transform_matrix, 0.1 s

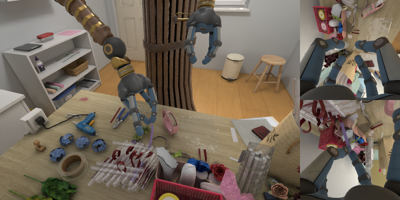R 480 -452 947, 60 17 -78, 36 81 45, 0, tips 0 -9 180, 126 0 172, -1 9 180, -127 0 171. L 423 -200 1108, 40 -30 -87, -92 -19 -35, 44, tips 0 32 179, 32 0 179, 0 -32 179, -31 0 179. Camera 868 -619 1361, -72 32 -61, 43 90 -3
right matrix: -0.715 0.364 0.597 0.480 0.556 0.814 0.169 -0.452 -0.424 0.453 -0.784 0.947; gripper: 0.000; thumb: 0.000 -0.009 0.180; index: 0.126 0.000 0.172; middle: -0.001 0.009 0.180; ring: -0.127 0.000 0.171
left matrix: 0.060 -0.916 0.397 0.423 -0.934 -0.192 -0.302 -0.200 0.353 -0.352 -0.867 1.108; gripper: 0.044; thumb: 0.000 0.032 0.179; index: 0.032 0.000 0.179; middle: 0.000 -0.032 0.179; ring: -0.031 0.000 0.179

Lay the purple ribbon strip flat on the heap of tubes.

right matrix: -0.715 0.365 0.596 0.481 0.556 0.814 0.169 -0.451 -0.424 0.453 -0.785 0.947; thumb: 0.000 -0.003 0.177; index: 0.127 0.000 0.172; middle: 0.000 0.001 0.176
left matrix: 0.060 -0.916 0.397 0.424 -0.934 -0.192 -0.302 -0.200 0.353 -0.352 -0.867 1.108; index: 0.033 0.000 0.179; ring: -0.032 0.000 0.179
